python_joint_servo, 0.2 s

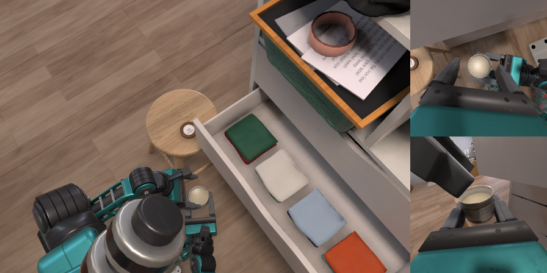R joints 14 9 -78 76 -118 -19 -43, 324 184 583, 51 85 -9, 86 -52 0, 62. L joints -27 11 1 139 -157 79 -20, 315 191 651, 50 -28 -82, -49 -87 0, 82. Torso joints 38. Camera 245 -85 1721, 17 35 -92, 82 -57 -6
right.servo_j([0.252, 0.151, -1.368, 1.327, -2.051, -0.332, -0.748])
right.gripper.move(0.062)
left.servo_j([-0.470, 0.201, 0.021, 2.432, -2.733, 1.376, -0.346])
left.gripper.move(0.082)
torso.move(0.038)

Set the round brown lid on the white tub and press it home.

right.servo_j([0.251, 0.151, -1.367, 1.329, -2.050, -0.331, -0.750])
right.gripper.move(0.052)
left.servo_j([-0.493, 0.175, 0.113, 2.459, -2.724, 1.397, -0.315])
left.gripper.move(0.087)
